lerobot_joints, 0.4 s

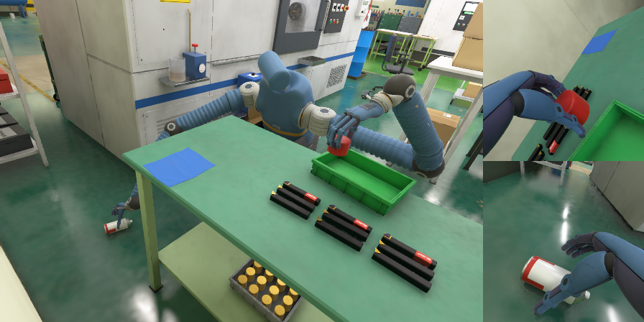R joints 94 31 -117 49 -132 63 -12, 937 -543 88, 45 -14 -88, -30 -95 -1, 113, tips 15 -21 141, 23 108 142, 6 107 142, -10 108 137. L joints 109 84 -35 112 101 -80 7, 627 521 979, 24 -10 -97, -87 41 -26, 69, tips 15 -2 144, 23 -86 143, 6 -86 144, -10 -81 137. Torso joints 21. Camera 1445 740 1365, -68 -51 -53, -64 76 10
{"right_j1.pos": 93.7, "right_j2.pos": 31.4, "right_j3.pos": -117.3, "right_j4.pos": 48.7, "right_j5.pos": -131.9, "right_j6.pos": 62.5, "right_j7.pos": -11.6, "right_grip.pos": 98, "right_thumb_x.pos": 15.2, "right_thumb_y.pos": -21.1, "right_thumb_z.pos": 140.8, "right_index_x.pos": 23.1, "right_index_y.pos": 107.5, "right_index_z.pos": 142.3, "right_middle_x.pos": 6.0, "right_middle_y.pos": 107.3, "right_middle_z.pos": 142.0, "right_ring_x.pos": -10.3, "right_ring_y.pos": 108.4, "right_ring_z.pos": 137.3, "left_j1.pos": 109.4, "left_j2.pos": 84.3, "left_j3.pos": -35.0, "left_j4.pos": 111.8, "left_j5.pos": 101.4, "left_j6.pos": -80.3, "left_j7.pos": 6.5, "left_grip.pos": 59, "left_thumb_x.pos": 15.1, "left_thumb_y.pos": -2.1, "left_thumb_z.pos": 144.1, "left_index_x.pos": 23.3, "left_index_y.pos": -86.0, "left_index_z.pos": 143.1, "left_middle_x.pos": 5.9, "left_middle_y.pos": -86.1, "left_middle_z.pos": 143.5, "left_ring_x.pos": -10.2, "left_ring_y.pos": -81.0, "left_ring_z.pos": 137.4, "t1.pos": 21.2}

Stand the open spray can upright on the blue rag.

{"right_j1.pos": 87.3, "right_j2.pos": 23.6, "right_j3.pos": -115.5, "right_j4.pos": 31.1, "right_j5.pos": -129.2, "right_j6.pos": 55.8, "right_j7.pos": -16.9, "right_grip.pos": 82, "right_thumb_x.pos": 15.2, "right_thumb_y.pos": -9.4, "right_thumb_z.pos": 143.0, "right_index_x.pos": 23.1, "right_index_y.pos": 99.4, "right_index_z.pos": 142.3, "right_middle_x.pos": 6.0, "right_middle_y.pos": 99.4, "right_middle_z.pos": 141.9, "right_ring_x.pos": -10.3, "right_ring_y.pos": 100.5, "right_ring_z.pos": 137.3, "left_j1.pos": 109.4, "left_j2.pos": 84.3, "left_j3.pos": -34.9, "left_j4.pos": 111.8, "left_j5.pos": 101.4, "left_j6.pos": -80.4, "left_j7.pos": 6.6, "left_grip.pos": 46, "left_thumb_x.pos": 17.3, "left_thumb_y.pos": -28.4, "left_thumb_z.pos": 146.3, "left_index_x.pos": 21.3, "left_index_y.pos": -62.6, "left_index_z.pos": 139.4, "left_middle_x.pos": 5.9, "left_middle_y.pos": -73.6, "left_middle_z.pos": 141.1, "left_ring_x.pos": -10.2, "left_ring_y.pos": -81.1, "left_ring_z.pos": 137.3, "t1.pos": 21.1}
